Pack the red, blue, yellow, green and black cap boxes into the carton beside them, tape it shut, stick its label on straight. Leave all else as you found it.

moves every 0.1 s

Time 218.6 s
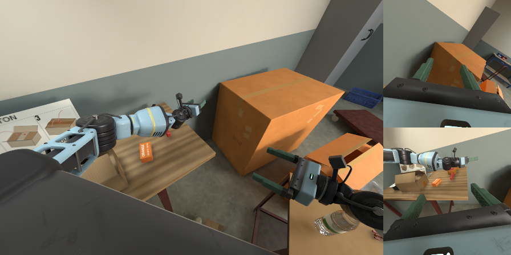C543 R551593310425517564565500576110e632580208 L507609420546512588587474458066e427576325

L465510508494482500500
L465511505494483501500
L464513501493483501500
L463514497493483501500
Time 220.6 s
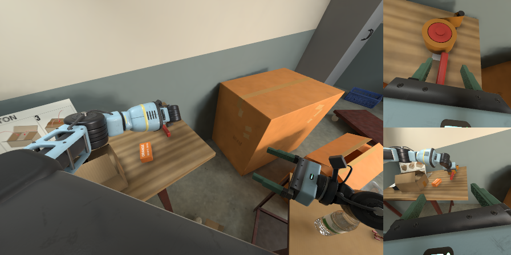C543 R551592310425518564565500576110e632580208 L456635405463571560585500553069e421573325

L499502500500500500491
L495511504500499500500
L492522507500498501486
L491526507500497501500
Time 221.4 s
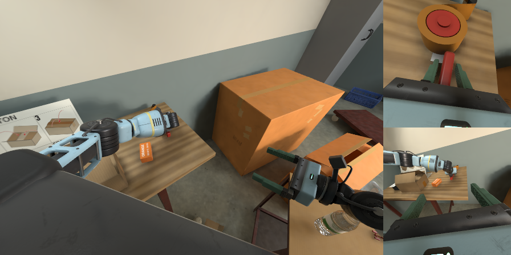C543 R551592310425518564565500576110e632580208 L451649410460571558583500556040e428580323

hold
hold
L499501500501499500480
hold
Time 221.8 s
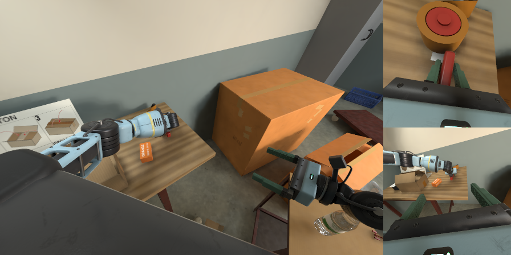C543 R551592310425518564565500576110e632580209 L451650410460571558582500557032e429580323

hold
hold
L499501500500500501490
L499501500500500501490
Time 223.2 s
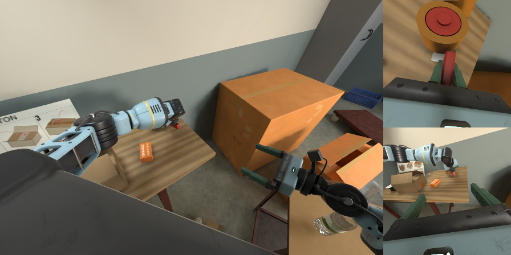C543 R545596317425517564565500576110e630584218 L462637405467581548563481575022e427575326

L531473486501488488500e505493503
L533473484501488488500e507494503
L535474482501488487500e508495502
L535473482501488488500e509495502
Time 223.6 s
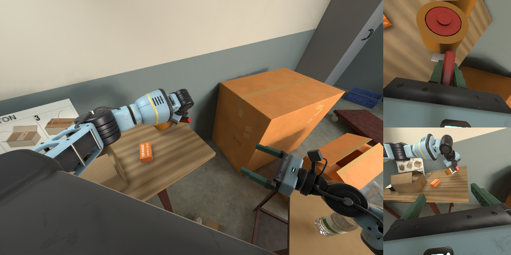C543 R545596317425518564565500576110e630584217 L478625396477588542539469586022e429572326

L534473481501488488500e511495502
L534475480501488488500e512497501
L534473481501488488500e513496501
L534474481500488488500e514497502
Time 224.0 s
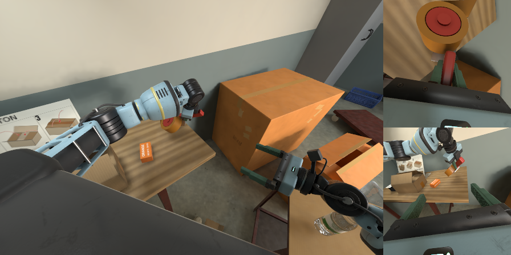C543 R545596317425517564565500576110e630584217 L493613388487591539515463592022e435571327

L533475481501488488500e514497502
L533474481501488488500
L532473481501488488500
L532475481501488488500
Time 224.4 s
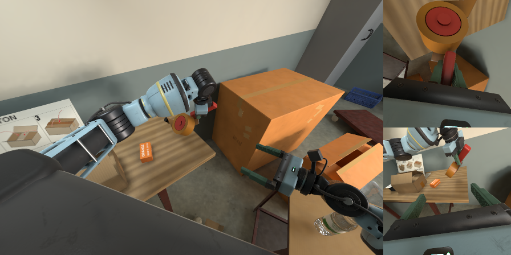C543 R545596317425517564565500576110e630584217 L506604380496592538493462592022e441570327

L530475482501488488500
L529474482501488488500
L529475481500487488500
L528475482500488487500
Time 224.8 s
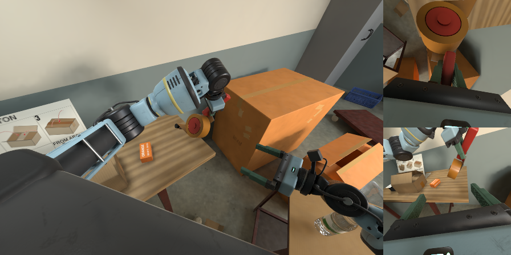C543 R545596317425518564565500576110e630584217 L520591371508592539465466587022e448569327

L527475483501488487500
L526475483501487488500
L525476483501487488500
L524476483501488488500
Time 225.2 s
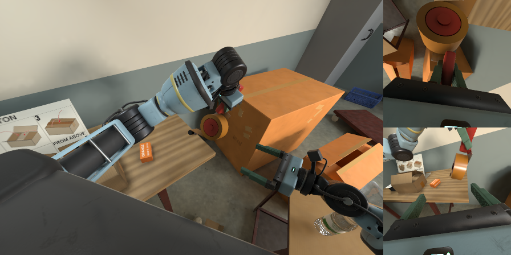C543 R545596317425518564565500576110e630584217 L532581364518589543443474578022e456569325

L523476484501488487500
L522476485501488487500e516495497
L522477485501488487500e516494496
L521477485500487488500
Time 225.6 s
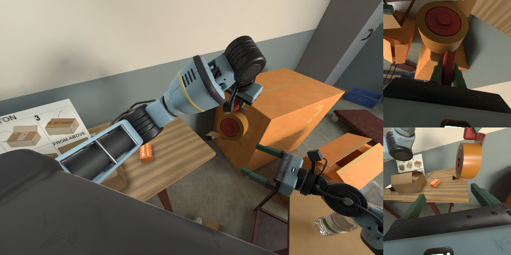C543 R545596317425518564565500576110e630584217 L542571357527584548425486565022e463567323

L519477486500487488500
L519478487501488487500
L518478487501488487500
L518477487501488487500
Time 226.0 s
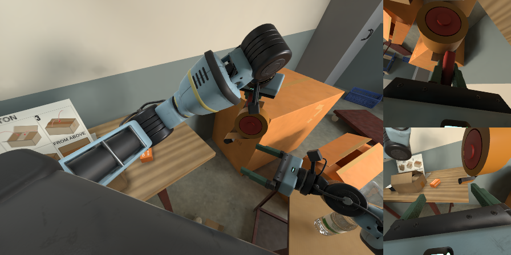C543 R545596317425518564565500576110e630584217 L549563352532578554414500551022e471566321

L518478488501488487500
L518479488501488487500
L516481489501488487500
L510488493500493492500
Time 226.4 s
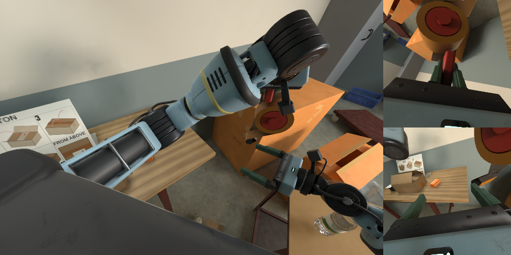C543 R545596317425518564565500576110e630584217 L557554347535571561408516534022e479564317

L503495498
hold
hold
L500499499500500499500
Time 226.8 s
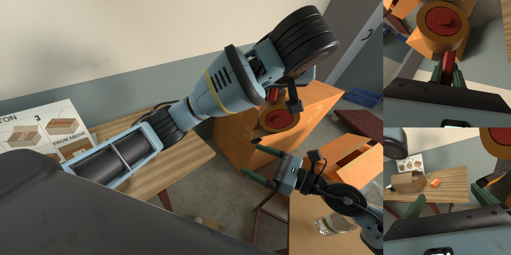C543 R545596317425518564565500576110e630584217 L559552346536569562407520531022e480563316

L500499499
B500500502
B500501509
B499502520
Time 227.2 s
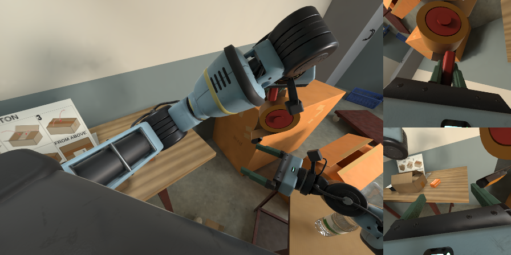C543 R545596317425517564565500576110e630584218 L559552346536569563407521531022e480563317

B499503530
B498504539
B498506548
B498506556
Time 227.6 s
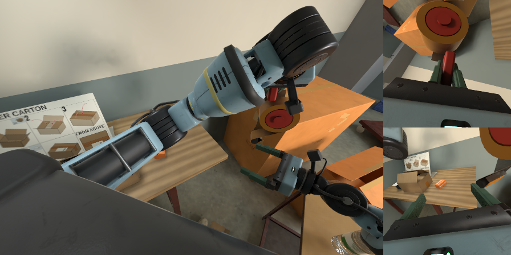C543 R545596317425517564565500576110e629584218 L559552346536569563407521531022e480563317

B498507563
B497507569
B497508573
B497508577
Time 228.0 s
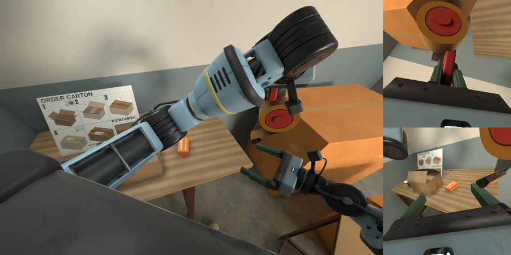C543 R545596317425517564565500576110e630584217 L559552346536569562407521531022e480563316

B496508579
B496508579
B497508579
B497508577
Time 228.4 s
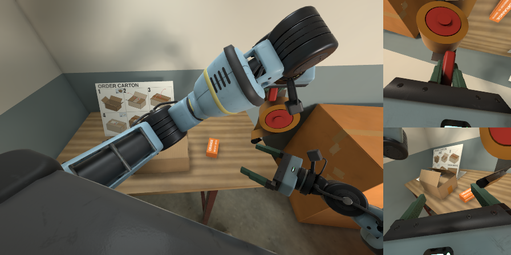C543 R545596317425517564565500576110e630584218 L559552346536569562407521531022e480563317

B497508573
B497508568
B497507563
B498506555
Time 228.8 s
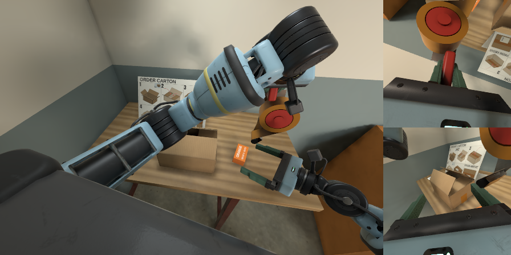C543 R545596317425518564565500576110e630584217 L559552346536569562407521531022e480563316

B498505547
B498504539
B499503530
B500502520
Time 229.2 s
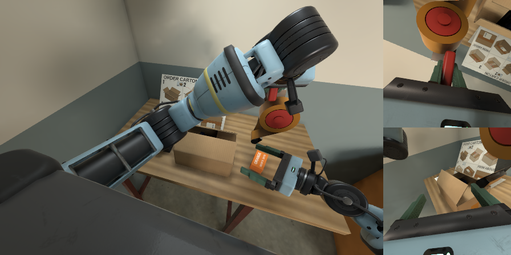C543 R545596317425518564565500576110e630584217 L559552346536569562407521531022e480563316

B500501509
hold
hold
hold
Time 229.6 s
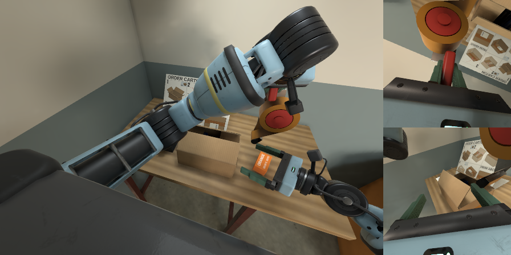C543 R545596317425518564565500576110e630584217 L559552346536569562407521531022e480563316

hold
R493509502500493500500 L500518501501500500500
R486517504500486500500 L501537502502500501500
R482520504500484500500 L501546504502500502500
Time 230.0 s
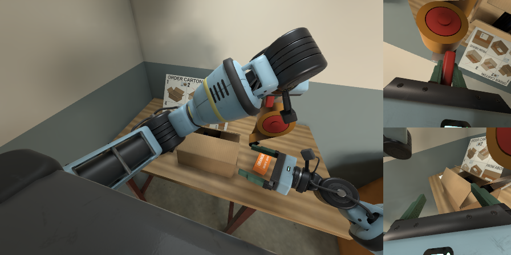C543 R543600318419518556557500582110e626590220 L559560347535569564407519531022e478569316

R483518504500484500500 L500543503501501502500
R484525502500484500500 L500543502501501502500
R486533502500486500500 L500542502502500502500e489521497
R491540502500492500500 L497535503e488517498
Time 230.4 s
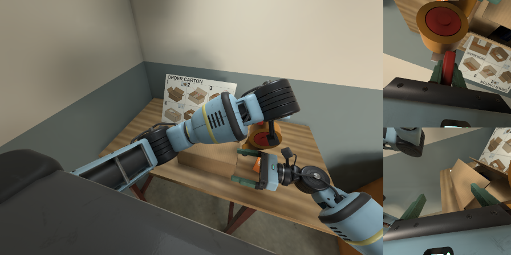C543 R536611319408517536536500593110e616600228 L559580348533568566406515532022e474579314

R495541501 L493527503e486515499
R497529499 L488515504500501500500
R498515497 L487508504
L491502503
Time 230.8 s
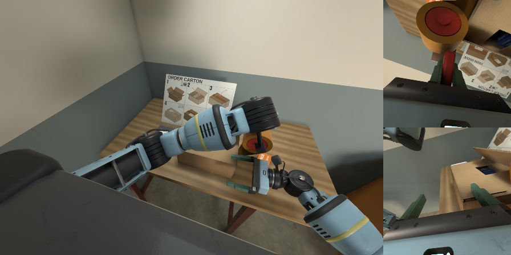C543 R534621320407515534534498594110e611605229 L556588350534568565407516532022e467585315

hold
hold
hold
L495490502501499503500
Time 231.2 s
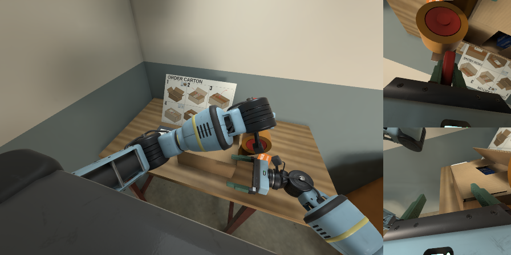C543 R534621320407515534534497594110e611605229 L555588350535568565407518532022e467586315

L493482503501499502500
L493478503501500500500
R502503499 L492479504500500499500
R510490498 L488480504498500495500
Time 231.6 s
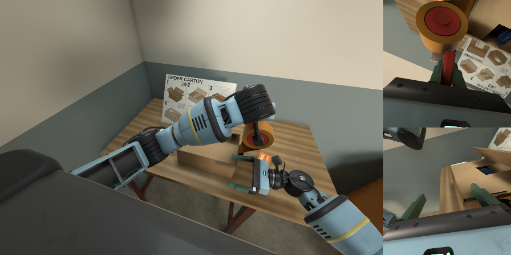C543 R534621320407515534534497594110e611605229 L553581350538567564408522532022e466584316

R520475497 L485481506497499491500
R533475497 L482486506496499488500
R543483499 L481489506496500486500
R540491511 L480495506495500484500
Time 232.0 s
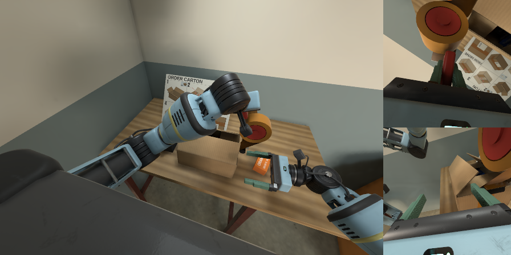C543 R550612319408517534534500594110e618599225 L545575353551562560414542529022e458588317

R533492527 L479496507495500484500e471517497
R523495538 L478498508495500485500
R515496544 L478498508496500486500
R505497545 L486499505497500491500
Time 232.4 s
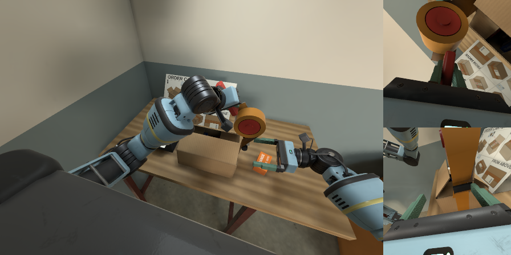C543 R559610336407517534534500594110e615596237 L536574356563554555425561526022e446596314

R495498541
R478499531
R464503520
R467517511
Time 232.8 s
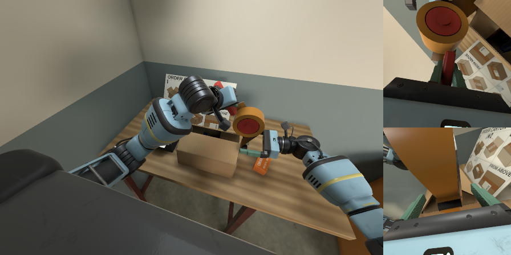C543 R550610347407517533534500594110e606595252 L535574357563554555425561526022e445596314

R479530506500501500488 L499499499500500499500
R491532502 L500499499
R497529500
R499519500
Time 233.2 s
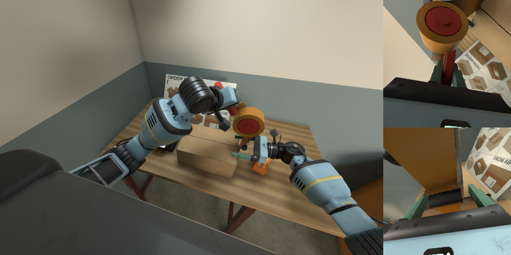C543 R545621350407515534535500594098e599599254 L535574357563554555425561526022e445596314

R500512499
hold
hold
hold
hold
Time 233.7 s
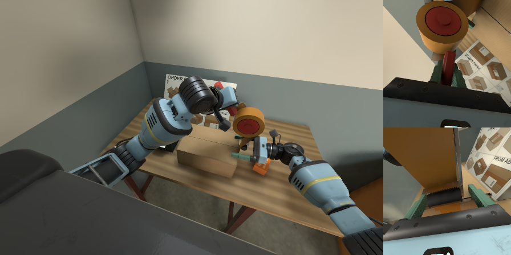C543 R545621350407515534535500594098e599600255 L535574357563554555425561526022e445596314

hold
hold
L501497501
hold
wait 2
